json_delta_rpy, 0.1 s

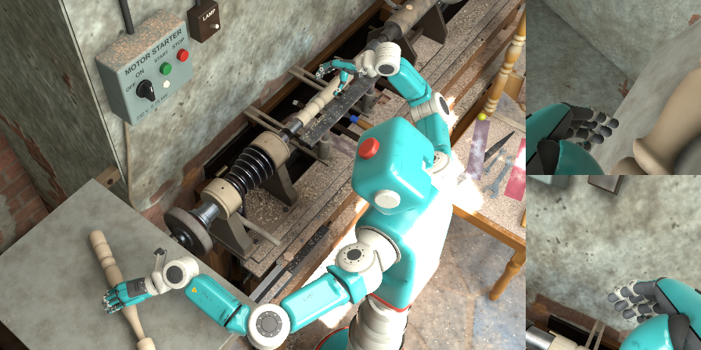R 378 -201 311, 24 54 -81, 97 -12 20, 50, tips 10 1 82, 14 60 83, 3 61 83, -8 61 81, -18 62 71. L 400 492 220, 35 32 -88, -47 -76 -46, 61, tips 11 11 79, 14 -60 83, 2 -60 83, -8 -60 80, -18 -60 72. Camera -184 698 1409, 38 -44 -81, -77 -63 -2

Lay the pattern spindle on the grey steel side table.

{"right": {"position": {"x": -0.7, "y": -0.2, "z": 0.3}}, "left": {"position": {"x": -7.7, "y": -6.4, "z": 14.1}, "rotation": {"roll": 0.4, "pitch": -1.0, "yaw": 0.0}, "grip": 0.82, "thumb": {"thumb_x": 0.4, "thumb_y": -4.0, "thumb_z": 0.5}}}
